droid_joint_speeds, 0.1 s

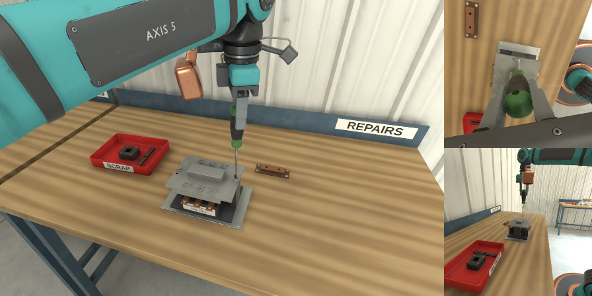R joints 19 -5 88 0 97 -134, 566 -174 274, 0 0 -100, -90 -43 0, 31. Base. Camera 146 -290 515, 76 28 -59, 34 -94 -2

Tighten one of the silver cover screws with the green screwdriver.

[0.00, -0.02, 0.06, 0.00, -0.05, 0.74, 1.00, 0.000, 0.000, 0.00]
